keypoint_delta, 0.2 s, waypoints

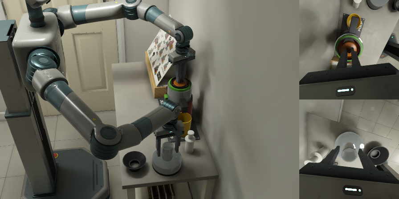R 88 1145 1022, 0 100 0, -96 0 -27, 78. L 160 975 1362, 0 100 0, -87 0 -49, 15. Base. Camera 1242, 0 63 78, 100 0 0

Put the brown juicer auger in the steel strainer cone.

R500500500 L500501500514499507487499493 B500500500
